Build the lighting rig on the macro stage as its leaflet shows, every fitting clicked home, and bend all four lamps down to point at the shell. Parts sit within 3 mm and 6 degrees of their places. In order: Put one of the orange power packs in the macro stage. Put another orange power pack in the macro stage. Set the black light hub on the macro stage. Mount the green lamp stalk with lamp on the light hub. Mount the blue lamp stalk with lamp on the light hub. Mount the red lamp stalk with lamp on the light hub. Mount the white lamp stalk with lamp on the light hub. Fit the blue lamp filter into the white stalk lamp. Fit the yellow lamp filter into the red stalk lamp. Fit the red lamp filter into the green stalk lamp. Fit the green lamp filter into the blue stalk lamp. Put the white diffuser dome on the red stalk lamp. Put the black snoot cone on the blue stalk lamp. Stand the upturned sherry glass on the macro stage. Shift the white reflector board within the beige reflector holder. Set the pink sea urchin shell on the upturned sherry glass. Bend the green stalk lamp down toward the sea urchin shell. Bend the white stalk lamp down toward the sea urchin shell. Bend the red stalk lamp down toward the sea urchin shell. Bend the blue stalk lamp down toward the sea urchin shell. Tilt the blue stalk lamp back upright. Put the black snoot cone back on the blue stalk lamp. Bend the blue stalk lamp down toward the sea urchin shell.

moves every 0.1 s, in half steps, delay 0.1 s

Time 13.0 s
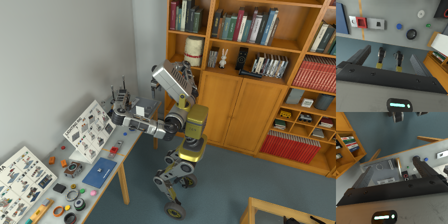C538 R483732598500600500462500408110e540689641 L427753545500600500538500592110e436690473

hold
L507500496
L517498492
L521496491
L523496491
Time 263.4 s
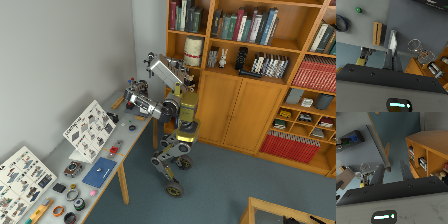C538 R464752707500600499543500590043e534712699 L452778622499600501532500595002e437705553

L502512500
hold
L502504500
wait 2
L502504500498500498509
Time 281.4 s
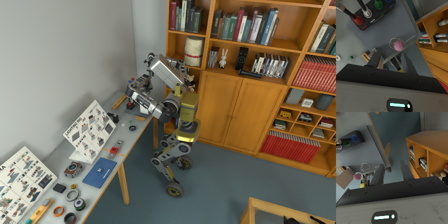C538 R464752707500600499543501590043e534712699 L454761638494596529589492545053e440697553

L457440426491446484500
L457448426491446484500
L455458424491446484500
L455468424491444486500
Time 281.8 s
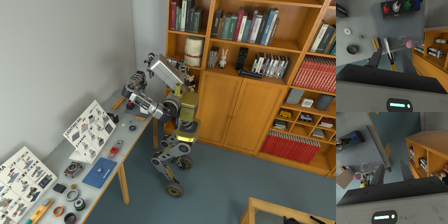C538 R464752707500600499543501590043e534712699 L445748622495597522564486576053e438690539

L455480424492444488500e502480442
L455490424492444488500
L455500422490444490500
L455510422490444490500
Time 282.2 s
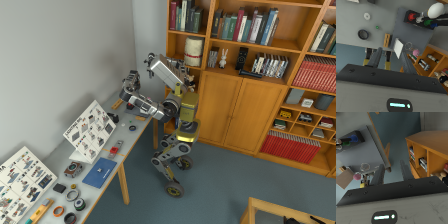C538 R464752707500600499543501590043e534712699 L435743606497599515526486596053e437686525

L455518424490444492500
L457524424490444494500e504500452
L457528424490444494500e504502454
L457530428492446496500e502506458
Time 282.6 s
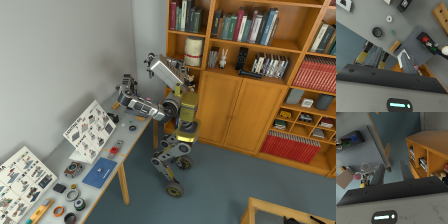C538 R464752707500600499543501590043e534712699 L426746589499600507484493598053e437687514

L464526437492454496500
L472518453494466498500
L485510475496482500500
L496504492498494500500
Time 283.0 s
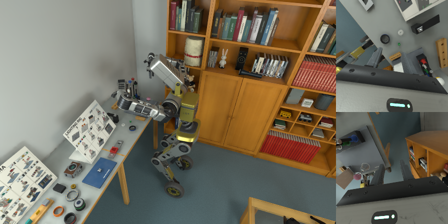C538 R464752707500600499543501590043e534712699 L418752576500600501452499588053e438688506

hold
hold
R496472498
R488444492500502500500
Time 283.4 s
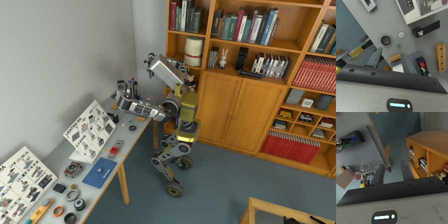C538 R464752707500600499543500590043e534712699 L418752575500600500449500586053e438688506

R467432475
R444438458500502500500
R426452447500502500500
R418466441e419462469
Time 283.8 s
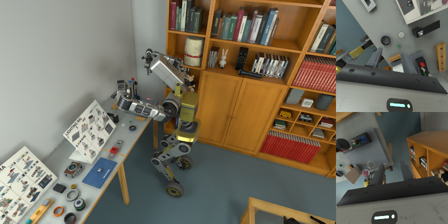C538 R457740702500600499544501590043e526707697 L418752575500600500449500586053e438688506

R416472439500502500500
R416470439
R418472439500502500500
R416472439
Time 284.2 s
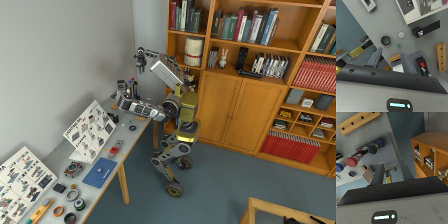C538 R440733689500600499545501589043e508699689 L418752575500600500449500586053e438688506

R416472439
R420474441502502500500
R436488454
R457502470502502502500
